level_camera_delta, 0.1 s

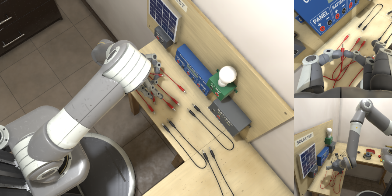R 44 1275 507, 73 69 -3, -17 13 -98, 3, tips 0 -15 158, 30 93 177, 0 11 162, -30 94 177. Base. Camera 1388, 0 95 30, 100 0 0

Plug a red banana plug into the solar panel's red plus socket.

R488493518511486499497t500511493i500501499m500481488r500501500 B500500500
